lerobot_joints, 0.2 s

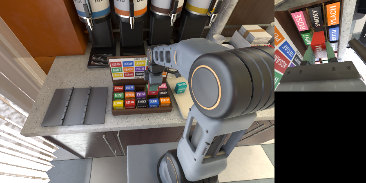R joints -8 7 119 0 54 -82, 426 53 142, 0 0 -100, -100 0 0, 32. Torso joints 496. Base. Head -4 53. Camera 14 161 646, 60 -4 -80, -7 -100 0
{"j1.pos": -8.2, "j2.pos": 7.0, "j3.pos": 118.6, "j4.pos": 0.0, "j5.pos": 54.2, "j6.pos": -81.6, "grip.pos": 34, "t1.pos": 496.0, "forward.pos": 0.0, "left.pos": 0.0, "turn_left.pos": 0.0, "pan.pos": -4.1, "tilt.pos": 53.0}

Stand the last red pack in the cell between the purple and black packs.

{"j1.pos": -8.2, "j2.pos": 8.1, "j3.pos": 119.6, "j4.pos": 0.1, "j5.pos": 52.1, "j6.pos": -81.5, "grip.pos": 32, "t1.pos": 496.0, "forward.pos": 0.0, "left.pos": 0.0, "turn_left.pos": 0.0, "pan.pos": -4.1, "tilt.pos": 53.0}
